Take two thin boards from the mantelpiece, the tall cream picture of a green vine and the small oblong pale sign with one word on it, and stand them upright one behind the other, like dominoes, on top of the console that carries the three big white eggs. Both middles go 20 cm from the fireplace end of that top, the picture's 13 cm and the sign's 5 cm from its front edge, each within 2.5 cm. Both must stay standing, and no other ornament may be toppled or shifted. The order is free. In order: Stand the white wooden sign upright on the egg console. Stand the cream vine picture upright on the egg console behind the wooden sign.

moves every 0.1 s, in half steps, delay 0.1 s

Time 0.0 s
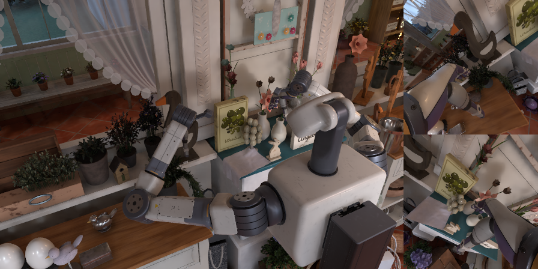C534 R578701579500600500458500591096t515488623i521606624m504606625r487607622l472604602e655697533 L470697517500600500542500409096t515512623i521394624m504394625r487393622l472396602e444695436

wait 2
Ri501500500r500489501l500498501
Ri502500500m501500500r500458494l502476507
Ri502500500m502500500r502437467l506446496
Rm502500500r503449447l507439468
Rr502477457l505462455
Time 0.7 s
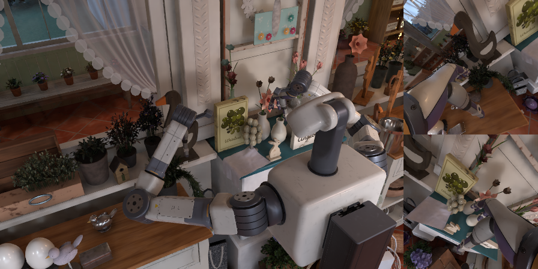C534 R578701579500600500458500591096t515488623i523605624m505606625r488550602l476562606e655697533 L470697517500600500542500409096t515512623i521394624m504394625r487393622l472396602e444695436

Rl501489465
Rr500500496l500500486
Rt500501500i501499500m500499500r500501495l500501494
R510506504t500512501i500485501m500488500
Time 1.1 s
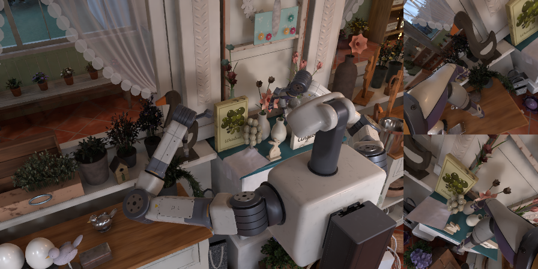C534 R578701579500600500458500591096t515488623i523606624m506606625r490539571l478538563e655697533 L470697517500600500542500409096t515512623i521394624m504394625r487393622l472396602e444695436

R527516513501500497500i500485501
R546528522504500494500t500514501i500487500m500488500
R559536527506500493500t500512500i500489500m500488500
R572542533506500493500t500511500i500495500m500488500
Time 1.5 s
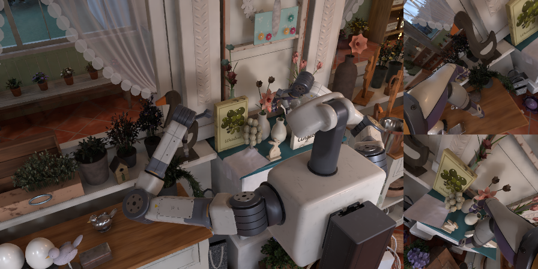C534 R585705582503600502458500591074t515502624i523589625m506593625r490540566l478539560e662698530 L470697517500600500542500409096t515512623i521394624m504394625r487393622l472396602e444695436

R580546536508500492500t500506500i500495500m500495500
R583550539508502492500t500501500i500499500
R584552541508502492500t500506500i500495500m500498500r500500499l501500499
R583552544507502491500t500501500i500499500m500499500r501500500
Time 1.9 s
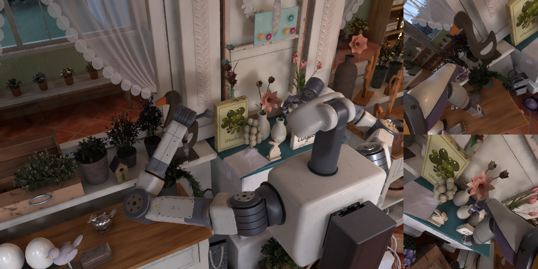C534 R598713589507600506458498591059t515510624i523583625m506585625r490540566l478539560e671698524 L470697517500600500542500409096t515512623i521394624m504394625r487393622l472396602e444695436

R582552546507500491500t500507500i500496500m500495500r500500499
R578550548507500491500t500498500i500501500m500499500r500500501
R580550551508500492500t500498500
R571546551508500492500e515508483
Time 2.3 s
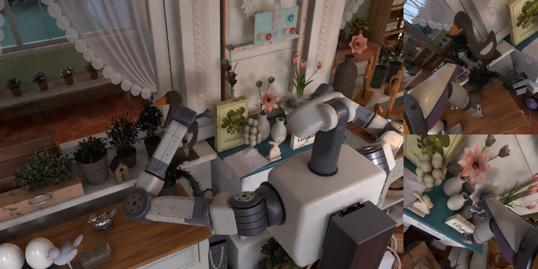C534 R615724598513599510458496591051t515514624i523580625m506581625r490540566l479539559e679698518 L470697517500600500542500409096t515512623i521394624m504394625r487393622l472396602e444695436

R565544551508502492500
R550538548506500493500
R541532546506500493500
R529524538r500500499
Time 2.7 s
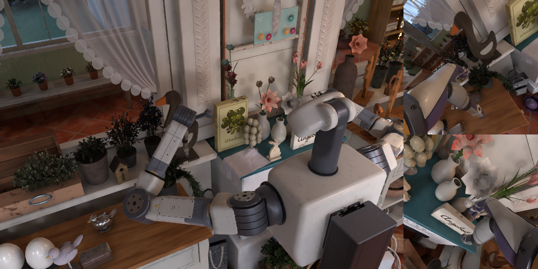C534 R630733610519597515458494591056t515511624i523582625m506582625r490540567l479539559e681699516 L470697517500600500542500409096t515512623i521394624m504394625r487393622l472396602e444695436

R522518528505500496500
R514510518
hold
hold
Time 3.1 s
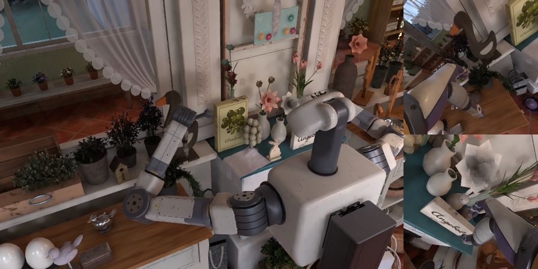C534 R634737615521596517458493590056t515511624i523582625m506582625r490540566l479539559e680700517 L470697517500600500542500409096t515512623i521394624m504394625r487393622l472396602e444695436

hold
hold
R499502503
R494510511
R487522521
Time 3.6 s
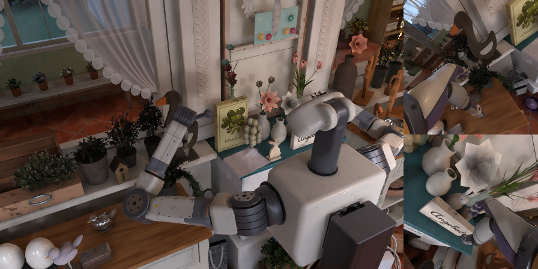C534 R634737616521596517458493590056t515511624i523582625m506582625r490540566l479539559e679701517 L470697516500600500542500409096t515512623i521394624m504394625r487393622l472396602e444695436

R484538524
R484552524500498500500
R490556517
R496554506
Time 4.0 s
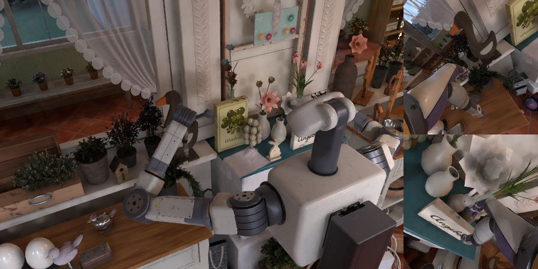C534 R631743620521596517457493590056t515511624i523582625m506582625r490540566l479539559e675704520 L470697517500600500542500409096t515512623i521394624m504394625r487393622l472396602e444695436

R500544500
R502532499
R502518499
hold
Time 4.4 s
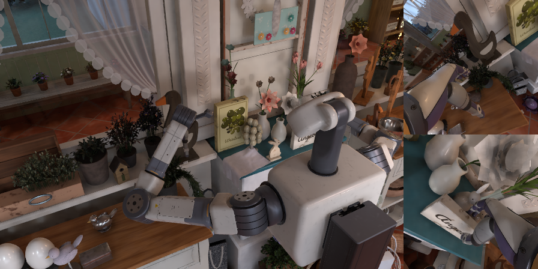C534 R630753621521596517457493590056t515511624i523582625m506582625r490540566l479539559e673707520 L470697517500600500542500409096t515512623i521394624m504394625r487393622l472396602e444695436

hold
hold
Rt500505500i500495500m500495500
hold
Rt500505500i500495500m500495500
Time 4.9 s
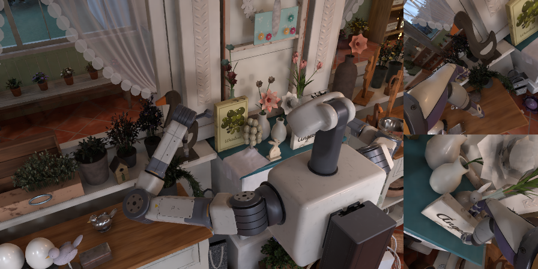C534 R631754620521596517457493590051t515513625i523579625m506580625r490540566l479539559e673707519 L470697517500600500542500409096t515512623i521394624m504394625r487393622l472396602e444695436

Rt500504500i500495500m500495500
Rt500504500i500495500m500495500
Rt500504500i500495500m500495500
Rt500504500i500495500m500495500
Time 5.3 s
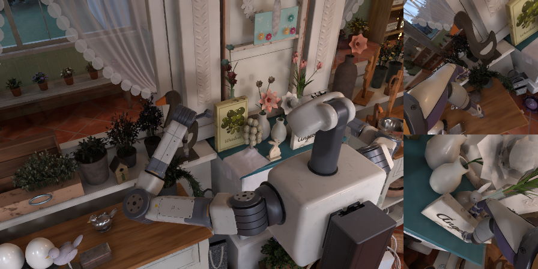C534 R630754621521596517457493590041t515518625i523574625m506574625r490540566l479539559e673707519 L470697517500600500542500409096t515512623i521394624m504394625r487393622l472396602e444695436

Rt500504500i500495500m500495500
Rt500505500i500495500m500495500
Rt500505500i500495500m500495500
Rt500505500i500495500m500495500
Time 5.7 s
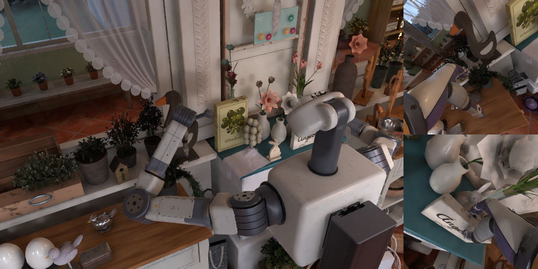C534 R631754621521596517457493590029t515524625i523567626m506567626r490540566l479539559e673707519 L470697517500600500542500409096t515512623i521394624m504394625r487393622l472396602e444695436

Rt500505500i500494500m500494500
Rt500504499i500498499m500498499
Rt501511497i499496498m500496498r500500498l500500498
R500502500t501518494i499493497m500494496r500500497
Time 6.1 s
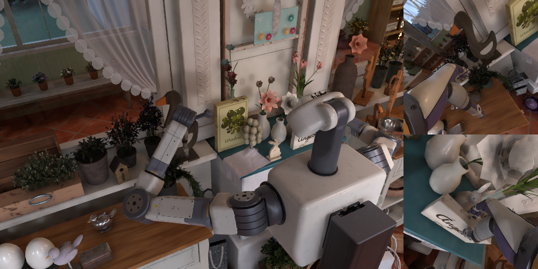C534 R630753621521596517457493590025t515524625i524564626m506564626r490540566l479539559e673707519 L470697516500600500542500409096t515512623i521394624m504394625r487393622l472396602e444695436

Rt501518495m500493497r500500497l501500497
R498498501i499491498m500491497r500500497
R499484498r500500497l501501498
R498468496r500500497l500500498
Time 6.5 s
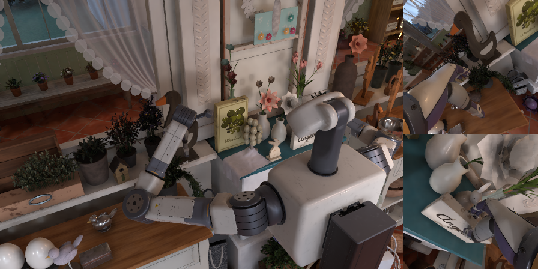C534 R631754621521596517457493590023t515527624i524565625m506565625r490540562l479539556e673707519 L470697517500600500542500409096t515512623i521394624m504394625r487393622l472396602e444695436

R501448487i499491497r500500497l500500498
R502438469
R505440439r500501497l500501498
R507452413
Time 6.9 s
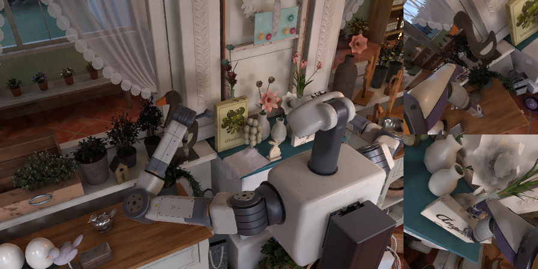C534 R631744617521596518457493590023t515526624i524564625m507565625r490540559l479540554e679702517 L470697517500600500542500409096t515512623i521394624m504394625r487393622l472396602e444695436

R506462396
R502464391r499501499l500501499
R486470393
R466474397
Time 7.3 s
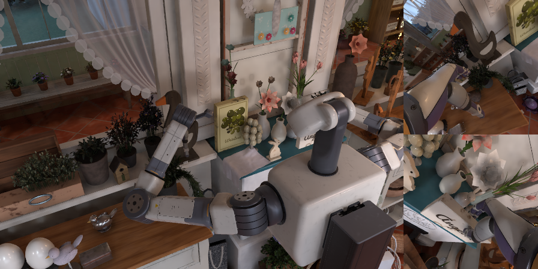C534 R632737599521596518457492590023t515526624i524564625m507565625r490541557l479541552e689694508 L470697517500600500542500409096t515512623i521394624m504394625r487393622l472396602e444695436

R443482409r500501499l500501499
R426488420
R410496434
R401502444
